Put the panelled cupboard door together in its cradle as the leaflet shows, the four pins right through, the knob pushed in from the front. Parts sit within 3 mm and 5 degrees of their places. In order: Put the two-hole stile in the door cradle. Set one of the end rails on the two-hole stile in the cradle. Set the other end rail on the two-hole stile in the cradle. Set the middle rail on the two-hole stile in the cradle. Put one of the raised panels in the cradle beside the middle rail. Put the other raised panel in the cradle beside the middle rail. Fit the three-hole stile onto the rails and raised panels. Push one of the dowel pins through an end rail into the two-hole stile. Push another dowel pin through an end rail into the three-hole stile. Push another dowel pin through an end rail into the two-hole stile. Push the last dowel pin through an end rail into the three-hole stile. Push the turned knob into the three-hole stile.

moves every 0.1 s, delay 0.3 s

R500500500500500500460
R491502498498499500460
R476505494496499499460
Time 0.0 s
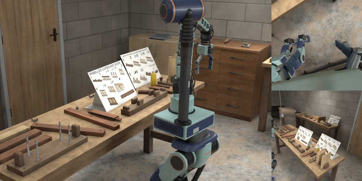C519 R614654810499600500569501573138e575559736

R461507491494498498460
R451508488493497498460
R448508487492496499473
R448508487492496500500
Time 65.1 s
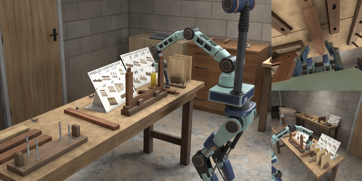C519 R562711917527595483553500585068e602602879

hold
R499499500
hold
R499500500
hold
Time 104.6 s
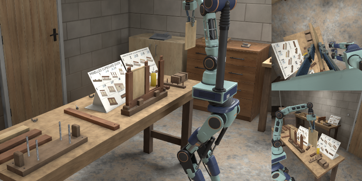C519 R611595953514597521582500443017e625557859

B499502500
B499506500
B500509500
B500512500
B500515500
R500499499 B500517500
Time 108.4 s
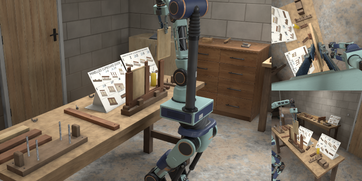C519 R550595864515597521582500443017e564557769

B500506500
B500504500
hold
hold
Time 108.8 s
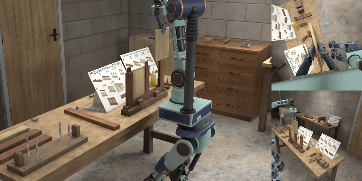C519 R547595860515597521582500443017e562557765

hold
R499508501500499500500
R497515502500498500500
R497511502
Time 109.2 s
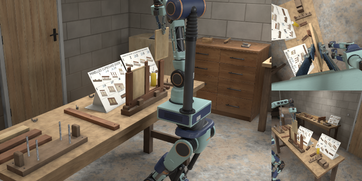C519 R547595859515597521582500443017e561557765

hold
hold
hold
R490500507
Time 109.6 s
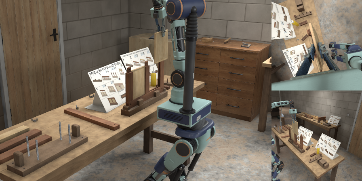C519 R546600860514597522583500445017e562557764

R480501515
R478503516500500500500
R483502512
R487500509
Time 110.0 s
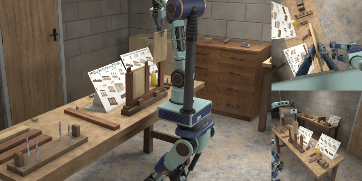C519 R542600863514597521583500445017e558558768

R488501508
R492505505
R498508501
R501508499
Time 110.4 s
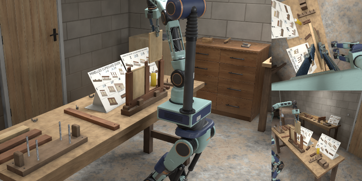C519 R535601868514597521583500444017e553561773

R500508499
R499509499
R500509499
hold
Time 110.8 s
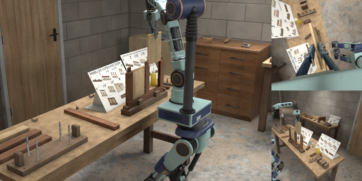C519 R535605868514597522583501445017e553560772

R500500500
hold
hold
R500513499
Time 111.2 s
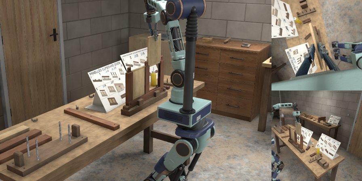C519 R535608868514597522583501445017e553560772

R500527500
R500535500
R500537500
R500538500
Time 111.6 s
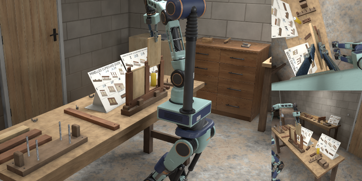C519 R535614868514597522583501444017e554560771

R500538499
R500538499
R500537500
R500534500
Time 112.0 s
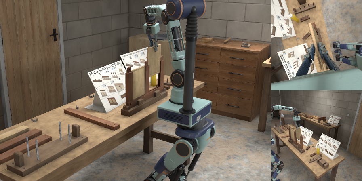C519 R535632868514597522583501444017e554559770

R500530500
R500522499
R500516499
R500513500
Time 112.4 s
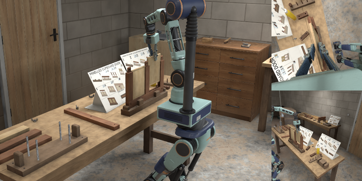C519 R535647868514597522583501444017e552560771

R500513500
R500514500
R500512500
R500507499
